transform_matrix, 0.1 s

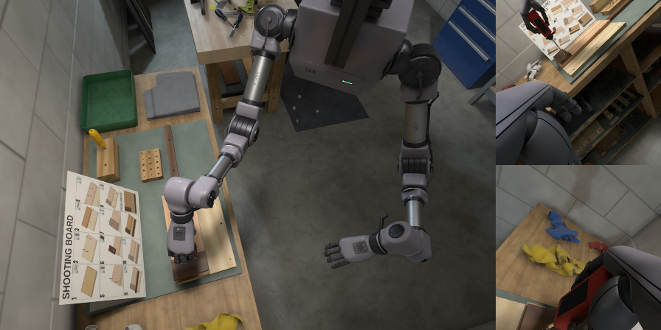R 697 -205 225, 2 0 -100, 92 39 2, 35, tips 8 24 123, 23 72 125, 5 76 126, -13 75 122, -32 68 110. L 488 250 161, 0 0 -100, -47 88 0, 88, tips 15 5 124, 25 -98 126, 5 -98 125, -15 -99 122, -38 -94 107. Base. Camera 817 17 1109, -46 -18 -87, -40 92 2
right matrix: -0.386 0.922 0.024 0.697 0.923 0.386 -0.003 -0.205 -0.012 0.021 -1.000 0.225; gripper: 0.035; thumb: 0.008 0.024 0.123; index: 0.023 0.072 0.125; middle: 0.005 0.076 0.126; ring: -0.013 0.075 0.122; little: -0.032 0.068 0.110
left matrix: -0.884 -0.467 -0.001 0.488 -0.467 0.884 -0.002 0.250 0.002 -0.001 -1.000 0.161; gripper: 0.088; thumb: 0.015 0.005 0.124; index: 0.025 -0.098 0.126; middle: 0.005 -0.098 0.125; ring: -0.015 -0.099 0.122; little: -0.038 -0.094 0.107
base: 0.000 0.000 0.000

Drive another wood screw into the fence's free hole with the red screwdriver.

right matrix: -0.386 0.922 0.024 0.692 0.922 0.386 -0.004 -0.206 -0.013 0.020 -1.000 0.215; gripper: 0.021; thumb: 0.014 0.056 0.111; index: 0.021 0.052 0.119; middle: 0.005 0.062 0.122; ring: -0.013 0.069 0.121; little: -0.032 0.069 0.110
left matrix: -0.884 -0.467 -0.001 0.488 -0.467 0.884 -0.002 0.249 0.002 -0.002 -1.000 0.161; thumb: 0.015 0.004 0.125; middle: 0.005 -0.098 0.126; little: -0.039 -0.096 0.106
